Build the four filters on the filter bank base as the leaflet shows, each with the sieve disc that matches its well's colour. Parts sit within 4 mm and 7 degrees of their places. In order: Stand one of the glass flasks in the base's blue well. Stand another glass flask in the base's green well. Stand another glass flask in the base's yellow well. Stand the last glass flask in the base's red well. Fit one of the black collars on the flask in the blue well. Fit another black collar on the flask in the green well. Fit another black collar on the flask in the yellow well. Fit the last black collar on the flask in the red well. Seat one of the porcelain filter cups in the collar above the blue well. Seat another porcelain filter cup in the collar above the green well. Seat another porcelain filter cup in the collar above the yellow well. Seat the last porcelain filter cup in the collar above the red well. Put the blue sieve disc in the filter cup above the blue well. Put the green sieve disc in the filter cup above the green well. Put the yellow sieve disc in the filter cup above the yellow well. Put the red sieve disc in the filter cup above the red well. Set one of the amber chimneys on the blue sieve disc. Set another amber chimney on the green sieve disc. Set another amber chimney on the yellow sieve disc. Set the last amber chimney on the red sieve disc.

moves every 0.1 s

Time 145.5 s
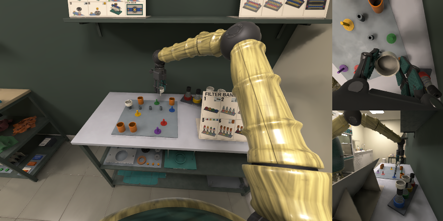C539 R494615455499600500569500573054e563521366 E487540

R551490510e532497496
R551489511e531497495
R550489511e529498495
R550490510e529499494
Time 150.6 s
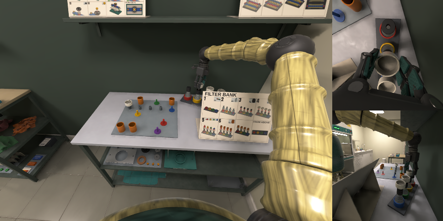C539 R568614471500600500569500573058e603528359 E487540

R470475495500502500500
R456486492500502500500
R448494491500503500500
R447499491499503500500e477494505
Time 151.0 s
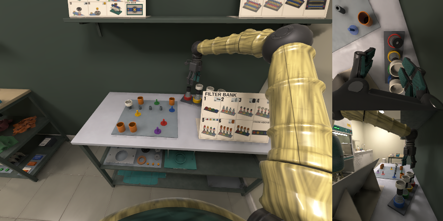C539 R552606468500600501571499570072e595521359 E487540

R446504490499503500500e476498507
R446507491500503500500
R447509491500503500500
R446508490500503501500
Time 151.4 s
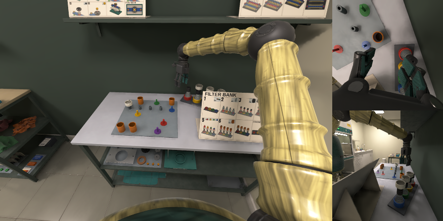C539 R529609464501600500574500567072e583520362 E487540

R446508490500503501500e472501506
R446508490500503500500e470502506
R447509491500503500500e468503506
R446508491
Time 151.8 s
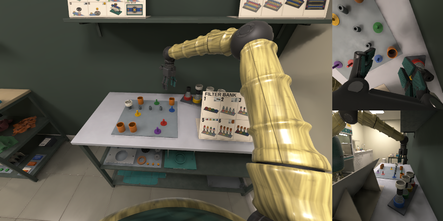C539 R505613460501600500578500563072e570520365 E487540

R447508491500502501500
R446508490501503501500
R447509491501503500500e465506503
R447508491500503500500e464510504
